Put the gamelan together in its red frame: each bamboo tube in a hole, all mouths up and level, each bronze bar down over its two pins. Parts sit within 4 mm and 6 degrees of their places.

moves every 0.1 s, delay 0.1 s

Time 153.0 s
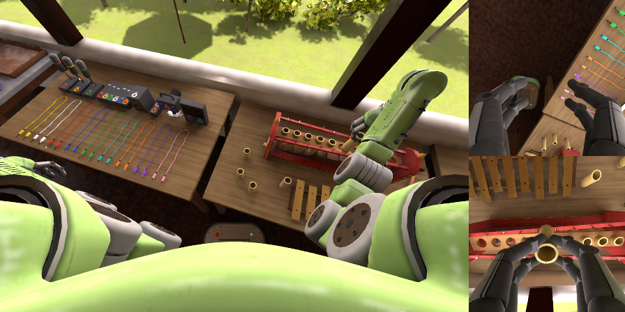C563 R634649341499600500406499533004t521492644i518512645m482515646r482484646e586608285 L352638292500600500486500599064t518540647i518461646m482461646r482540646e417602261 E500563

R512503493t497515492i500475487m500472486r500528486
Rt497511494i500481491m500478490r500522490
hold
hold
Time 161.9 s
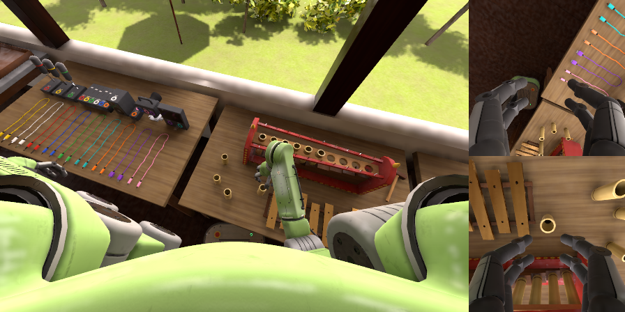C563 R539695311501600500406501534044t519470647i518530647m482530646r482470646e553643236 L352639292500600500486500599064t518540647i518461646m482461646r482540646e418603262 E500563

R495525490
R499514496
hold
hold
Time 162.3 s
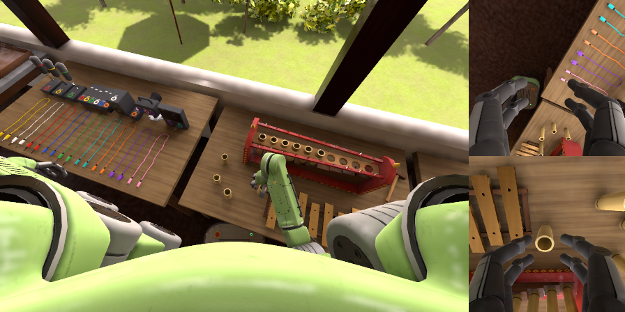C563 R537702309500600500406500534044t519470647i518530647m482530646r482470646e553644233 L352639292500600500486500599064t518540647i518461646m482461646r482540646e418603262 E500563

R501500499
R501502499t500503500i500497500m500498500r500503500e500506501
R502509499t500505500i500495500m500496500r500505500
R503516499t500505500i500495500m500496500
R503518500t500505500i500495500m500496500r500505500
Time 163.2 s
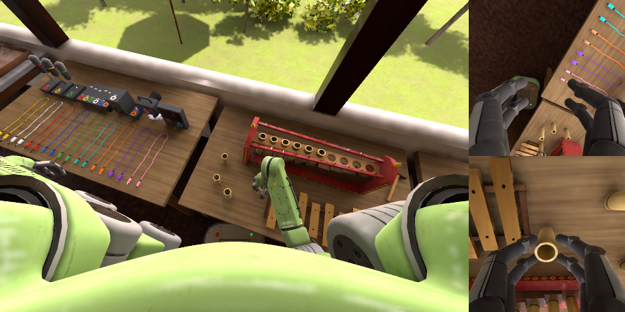C563 R538709308500600500406500534025t519480647i518521647m482523646r482478646e553644233 L352637292500600500486500599064t518540647i518461646m482461646r482540646e418602262 E500563

Rt500505500i500495500m500496500r500505500
Rt500505500i500495500m500496500r500505500
Rt500505500i500500499m500501500r500499500
Rt500501499i500498499m500499499r500502499
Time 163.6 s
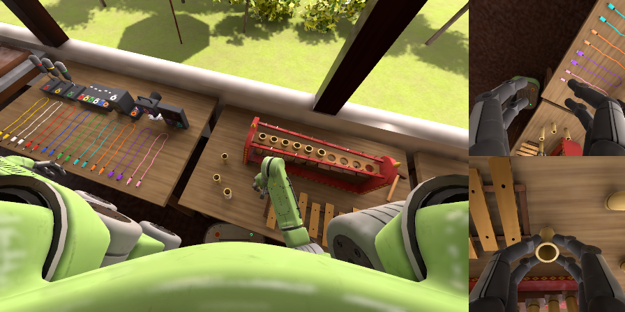C563 R538709308500600500406500534015t519485647i518517647m482520647r482482647e553644233 L352637292500600500486500599064t518540647i518461646m482461646r482540646e418602262 E500563

R501498500t500509496i500486494m500486495r500515494
R501487501t500515492i500476489m500476490r500524489
R502473502t500515493i500476489m500475490r500525489
R504460505i500479491m500476490r500526489
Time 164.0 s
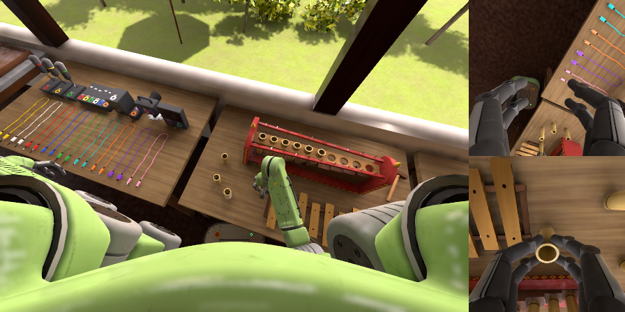C563 R538705309500600500406500534006t519490645i518512645m482518646r482483646e553644233 L352637292500600500486500599064t518540647i518461646m482461646r482540646e418602262 E500563

R505452508t499514493i500476488m500474488r500528487
R507449512t499516492i500473486m500471486r500531485
R509450517t499518491i500471484m500469484r500533483
R511451520
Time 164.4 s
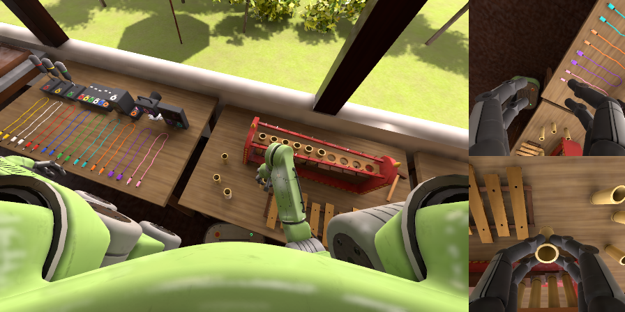C563 R540685313500600500406500534005t520491644i518512645m482517645r482483646e551640241 L352637292500600500486500599064t518540647i518461646m482461646r482540646e418602262 E500563

R513452522t498517490
R515454523
R518457525
R523462529
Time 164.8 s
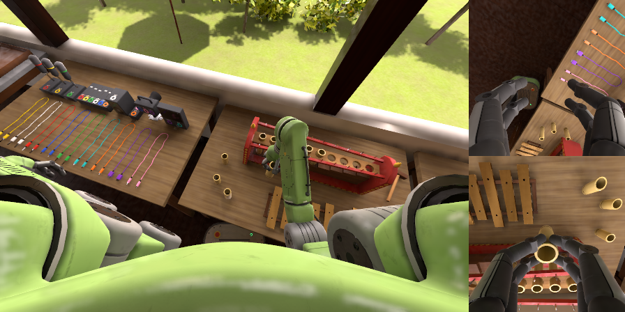C563 R546665323500600500406500534003t520492644i518511645m482516645r482483646e551628253 L352637292500600500486500599064t518540647i518461646m482461646r482540646e418602262 E500563

R528468532
R534475533
R539480531
R544486526
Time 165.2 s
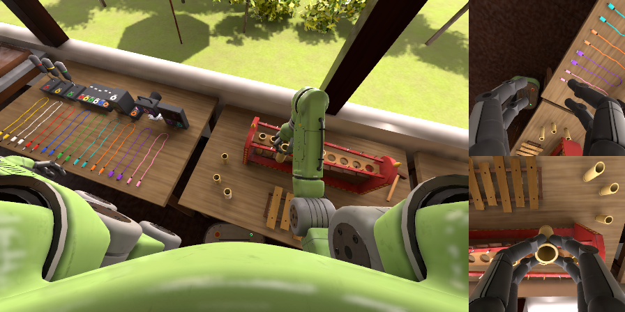C563 R559652337500600499406500534003t520492644i518511645m482516645r482483646e554616268 L352637292500600500486500599064t518540647i518461646m482461646r482540646e418602262 E500563

R549490519
R552494510
R554496502
R553499493
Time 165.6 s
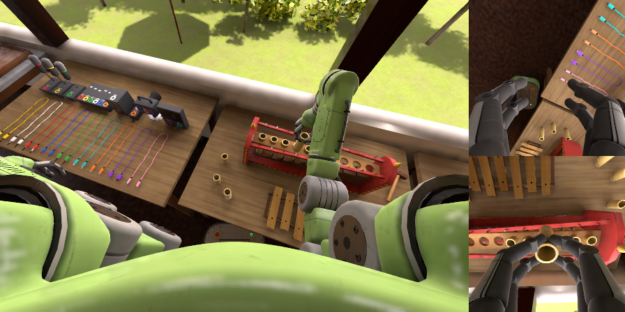C563 R580648344499600499406500534003t520492644i518511645m482516645r482483646e561612275 L352637292500600500486500599064t518540647i518461646m482461646r482540646e418602261 E500563

R553501486
R550502480
R548503476
R544504473
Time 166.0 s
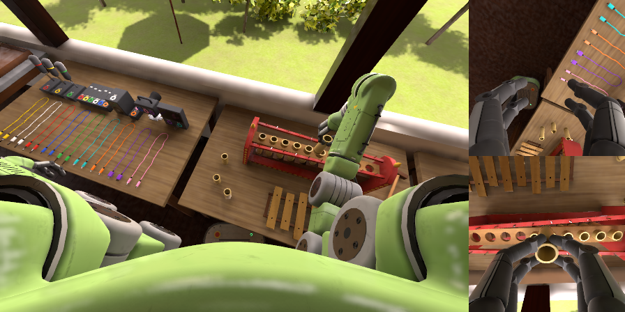C563 R602649337499600500406499534003t520492644i518511645m482516645r482483646e568612273 L352637292500600500486500599064t518540647i518461646m482461646r482540646e418602261 E500563

R540505472
R530505477
R521505483
R510503490
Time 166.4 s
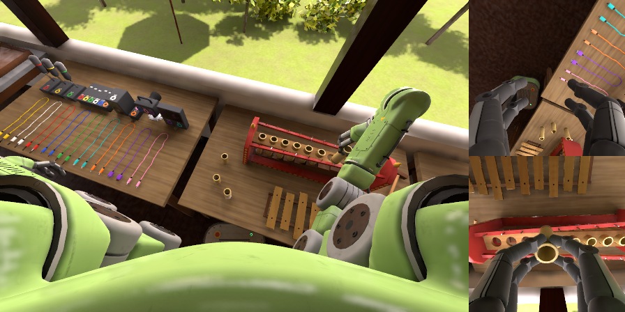C563 R617651327500600500406500534003t520492644i518511645m482516645r482483646e572613270 L352637292500600500486500599064t518540647i518461646m482461646r482540646e417602262 E500563

Re498484496
R500499499
hold
Re498483498
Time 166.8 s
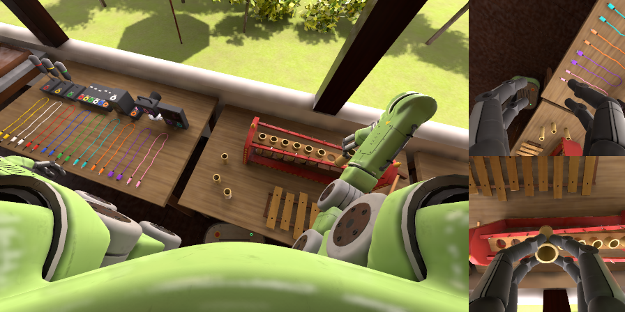C563 R619651325500600500406500534003t520492644i518511645m482516645r482483646e572613269 L352637292500600500486500599064t518540647i518461646m482461646r482540646e418602262 E500563

Re498484498
Re498483498
R501499499
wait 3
R506498513
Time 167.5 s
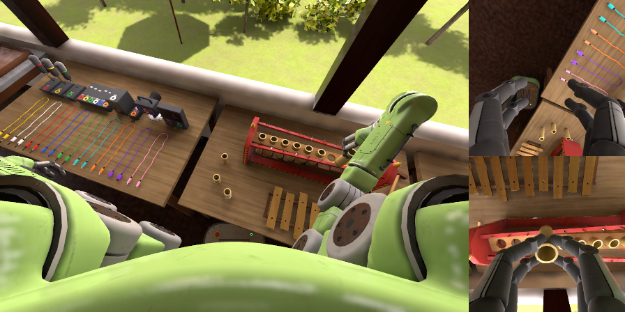C563 R619651325500600500406500534003t520492644i518511645m482516645r482483646e572613269 L352637292500600500486500599064t518540647i518461646m482461646r482540646e418602262 E500563

R511498527501500500500e514492521
R512510531502500501500e514499522 Le500499500
R510526528
R507533519502500500500
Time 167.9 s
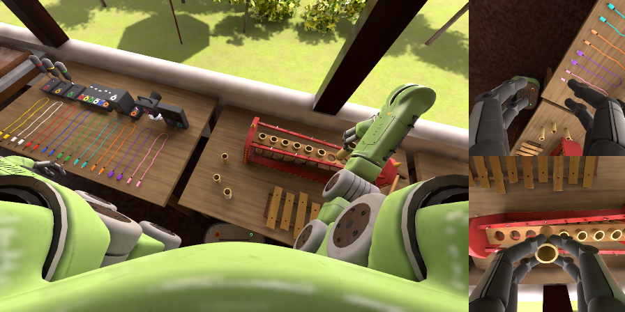C563 R623654336499600501406499534003t520492644i518511645m482516645r482483646e578612279 L352637292500600500486500599064t518540647i518461646m482461646r482540646e418601262 E500563

R504533509
R501527502
R500520499
R499521498
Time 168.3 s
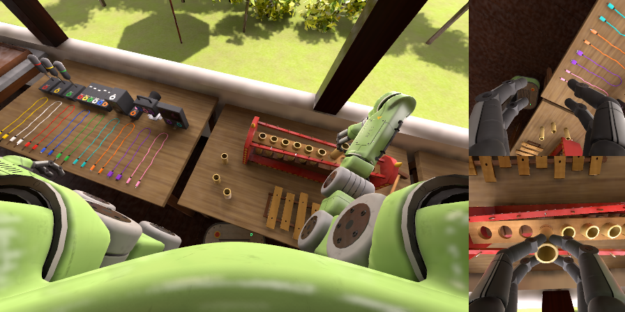C563 R624666340499600502406499534003t520492644i518511645m482516645r482483646e578619279 L352636292500600500486500599064t518540647i518461646m482461646r482540646e417601261 E500563

R499525499
R500530500
R501533499
R501530499
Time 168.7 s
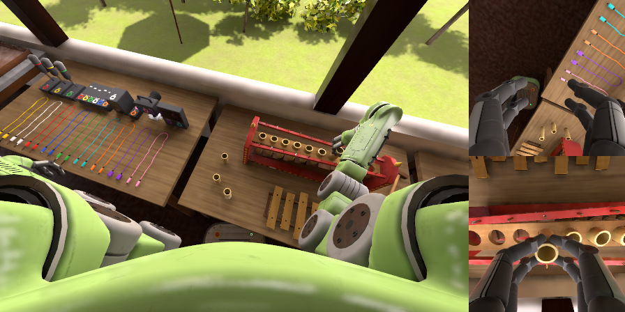C563 R624679340499600502406499534003t520492644i518511645m482516645r482483646e578624278 L352636292500600500486500599064t518540647i518461646m482461646r482540646e418601261 E500563

R500524498
R500513498
hold
R500500499
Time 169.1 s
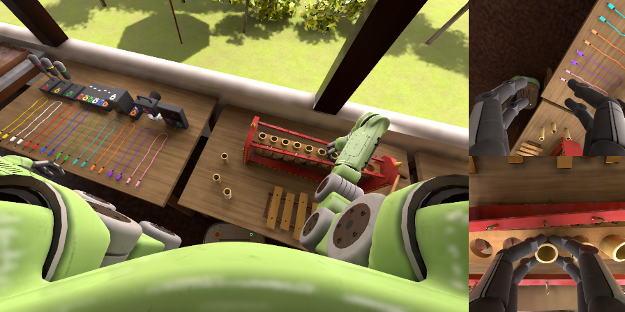C563 R624687340499600502406499534003t520492644i518511645m482516645r482483646e577626278 L352636292500600500486500599064t518540647i518461646m482461646r482540646e418601261 E500563

hold
Rt499516491i500472484m500471485
Rt499509495i500480490m500478490r500525489
Rt499496500i500497498m500494498r500508497
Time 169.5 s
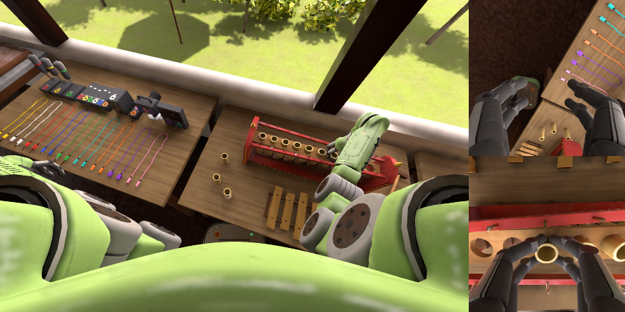C563 R624687340499600502406499534003t521492644i518511645m482515645r482483646e577626278 L352636292500600500486500599064t518540647i518461646m482461646r482540646e418601261 E500563

Rt499487502i500510501m500506501r500496500
Rt498486503i500512502m500507502r500495501
Rt498487502i500512502m500507501r500495500
Rt498495501i500506501
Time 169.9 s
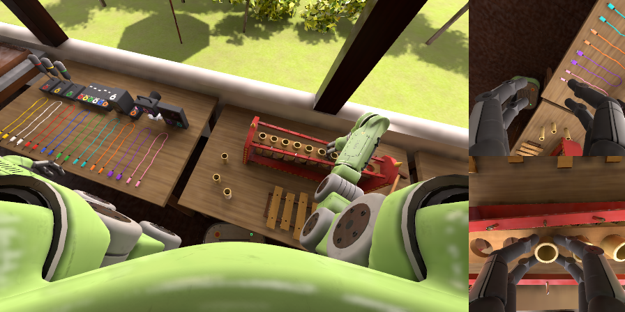C563 R624687340499600502406499534029t519477647i518522646m482522647r482478647e577626278 L352636292500600500486500599064t518540647i518461646m482461646r482540646e418601261 E500563

Rt499500500i500501500m500501500r500499500
Rt500502500i500499500
R501498499
R501496499i500499500
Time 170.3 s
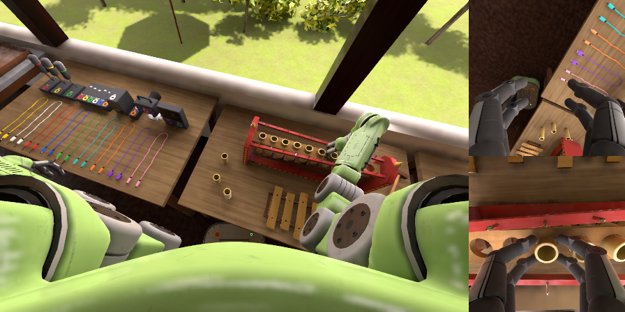C563 R624687340499600502406499534030t518477647i518523647m482523647r482477647e577626278 L352636292500600500486500599064t518540647i518461646m482461646r482540646e418601261 E500563

R501494499
R500492499
R498483499
R493473501
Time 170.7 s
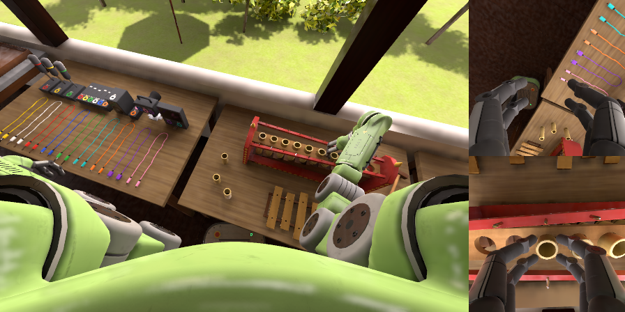C563 R624684340499600502406499534030t518477647i518523647m482523647r482477647e577625278 L352636292500600500486500599064t518540647i518461646m482461646r482540646e418601261 E500563

R478471507499500498500
R463474513498500497500
R453487516497500497500
R451500518497500497500
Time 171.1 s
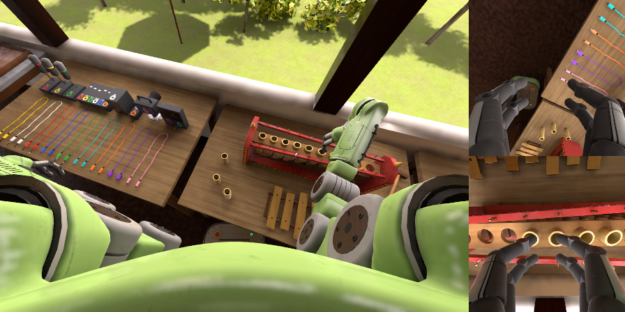C563 R610673346503600500406503534029t518477647i518523647m482523647r482477647e571623279 L352636292500600500486500599064t518540647i518461646m482461646r482540646e418601262 E500563

R457515515497500497500
R467526511498500498500
R482529506
R495525502
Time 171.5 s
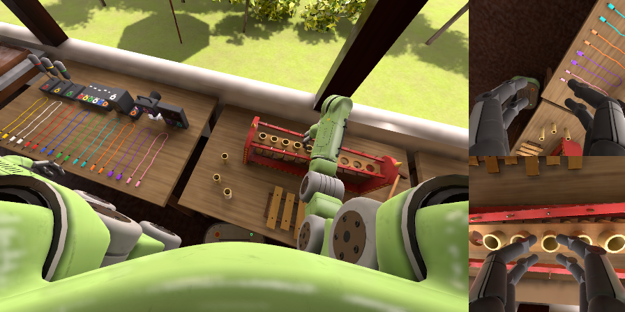C563 R596682351507600496406508534029t518477647i518523647m482523647r482477647e565627281 L352636292500600500486500599064t518540647i518461646m482461646r482540646e418601261 E500563

R500515499
R501504498
hold
hold
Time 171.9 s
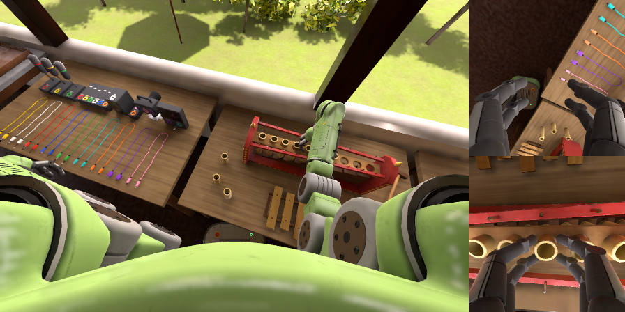C563 R596686351507600497406507534029t518477647i518523647m482523647r482477647e565628281 L352636292500600500486500599064t518540647i518461646m482461646r482540646e418601261 E500563

R501499499t500503500i500497500m500497500r500503500
R501499498t500505500i500495500m500495500r500505500
Rt500505500i500495500m500495500r500505500
Rt500505500i500495500m500495500r500505500 L501499499
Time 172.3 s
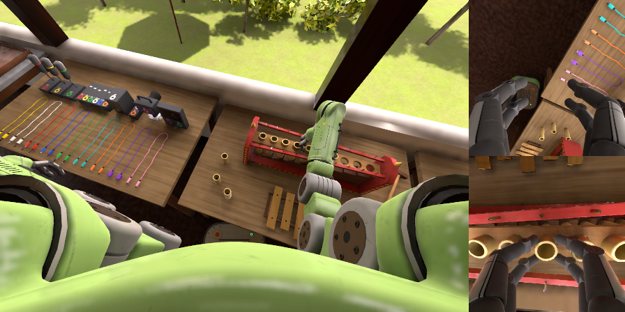C563 R596686351507600497406507534021t518482647i518519647m482519647r482481647e565628280 L352636292500600500486500599064t518540647i518461646m482461646r482540646e418601261 E500563

Rt500505500i500495500m500495500r500505500
Rt500501500i500498500m500499500r500501500
Rt500508496i500487495m500487495r500512495
Rt500517492i500475488m500475488r500525488
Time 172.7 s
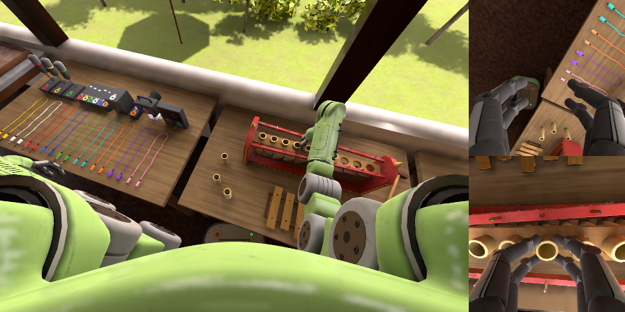C563 R596686351507600497406507534016t519484647i518516647m482517647r482483647e565628281 L352636292500600500486500599064t518540647i518461646m482461646r482540646e418601261 E500563

R501499499t500523488i500468482m500467481r500533482
R501498499m500469483
R501498499501500502500
R502499499501500504500t499520490i500470484
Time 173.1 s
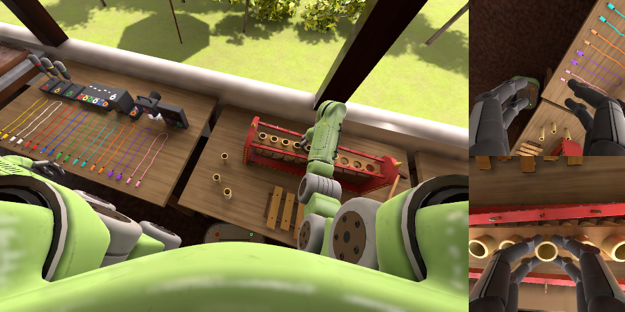C563 R596685351506600497406506534011t520487645i518514645m482514645r482485646e565628280 L352636292500600500486500599064t518540647i518461646m482461646r482540646e418601261 E500563

R502500499502500505500
R502500499502501504500
R502501499
R501502499500500501500
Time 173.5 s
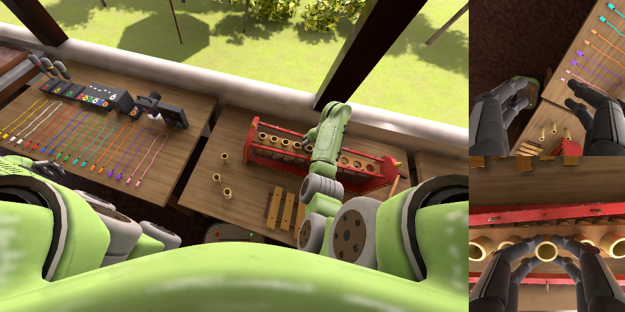C563 R596686351500600499406501535011t520487645i518514645m482514645r482485646e566628280 L352636292500600500486500599064t518540647i518461646m482461646r482540646e418601261 E500563

hold
hold
hold
Rt499510496i500484493m500484493r500517493
Rt500499500i500499500m500499500r500501500
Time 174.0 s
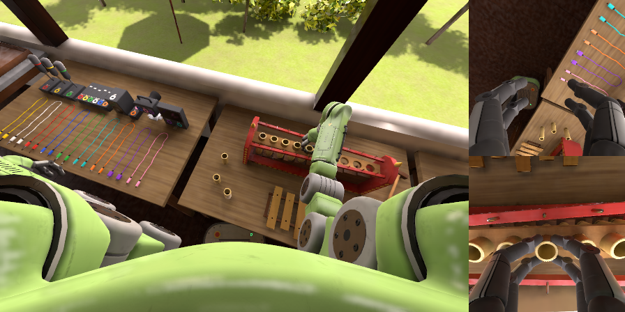C563 R596686351500600499406500534012t520486645i518514645m482514645r482485646e566628280 L352636292500600500486500599064t518540647i518461646m482461646r482540646e418601261 E500563

Ri500501500m500501500r500499500
Rt500499500i500501500m500501500r500499500
Rt500499500i500501500m500501500r500499500
Rt500498500i500502500m500502500r500498500
Rt500496499i500504499m500504499r500497499
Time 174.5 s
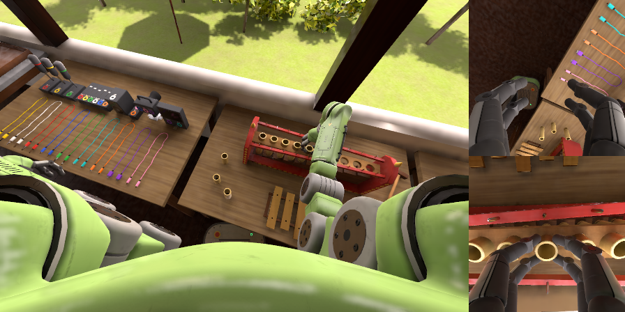C563 R596686351500600499406500534018t520483646i518517646m482517646r482482646e566628280 L352636292500600500486500599064t518540647i518461646m482461646r482540646e418601261 E500563

Rr500497499
Rm500502500
Rt499499501i500502501m500501501r500499501
Rt499499501m500501501r500499501
R500499499t499498501m500501501
R500497499i500501500m500501500r500499500
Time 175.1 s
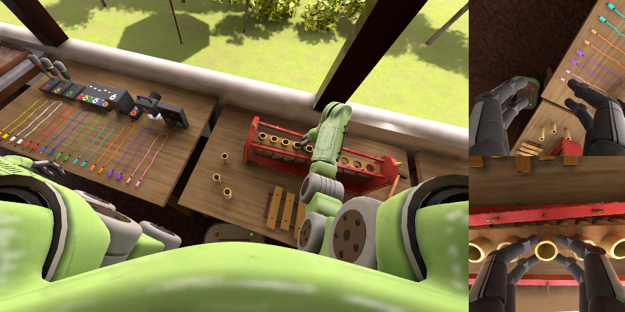C563 R596686351500600499406500534026t519479646i518522646m482521646r482478646e566628280 L352636292500600500486500599064t518540647i518461646m482461646r482540646e418601261 E500563

R500494499i500501500m500501500
R499488500
R497479501
R489478503500500499500
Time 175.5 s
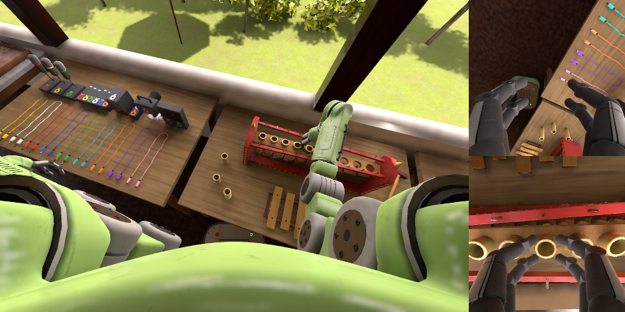C563 R596682351500600499406500534028t519478646i518522646m482522646r482478646e566627281 L352636292500600500486500599064t518540647i518461646m482461646r482540646e418601261 E500563

R477484507499500498500
R470496510498500497500
R471508510498500497500
R480518506499500498500
